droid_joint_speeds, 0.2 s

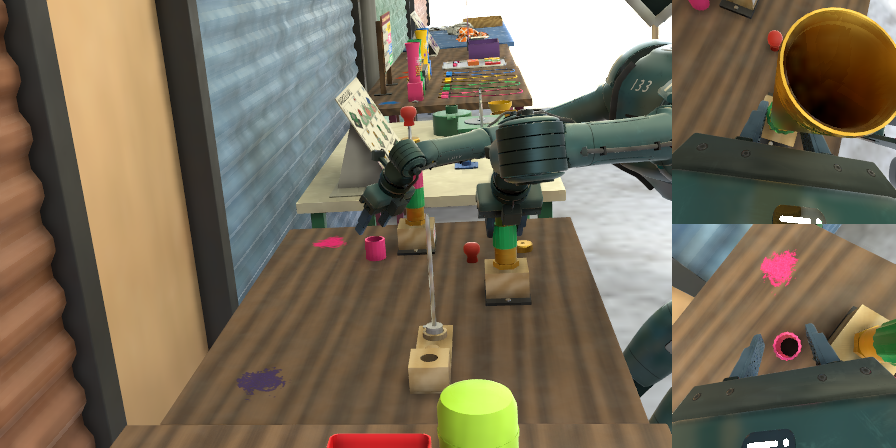R joints 65 30 -70 78 -150 88 84, 634 -256 798, 47 -39 -79, -65 -76 -1, 58. L joints 97 35 -109 126 -104 37 14, 349 -26 849, 9 -61 -79, -99 -13 -1, 43. Torso joints 292. Base. Camera 362 1486 1339, 19 -94 -29, -98 -17 -10

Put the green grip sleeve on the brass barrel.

[0.00, 0.01, 0.00, 0.01, 0.00, 0.01, 0.00, 0.47, 0.00, 0.00, 0.00, 0.00, 0.04, 0.00, -0.03, 0.47, 0.000, 0.000, 0.000, 0.00]
